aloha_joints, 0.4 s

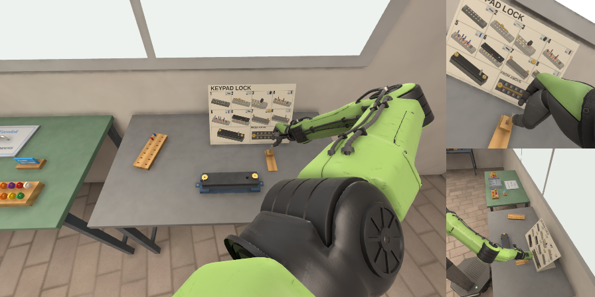R joints -53 84 82 -16 127, 330 -629 111, 15 7 -99, 67 -74 5, 12, tips 15 27 125, 15 66 126, 6 44 75, -10 40 66. Torso joints 875. Base. Head -46 52. Camera 103 -55 773, 43 -45 -78, -72 -70 0
[-0.925, 1.465, 1.438, -0.273, 2.216, 0.13, 0.015, 0.027, 0.125, 0.015, 0.066, 0.126, 0.006, 0.044, 0.075, -0.010, 0.040, 0.066, 0.875, 0.000, 0.000, 0.000, -0.799, 0.900]

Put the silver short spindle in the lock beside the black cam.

[-0.929, 1.472, 1.437, -0.272, 2.223, 0.13, 0.015, 0.027, 0.125, 0.015, 0.066, 0.126, 0.006, 0.044, 0.075, -0.010, 0.040, 0.066, 0.867, 0.000, 0.000, 0.000, -0.798, 0.900]
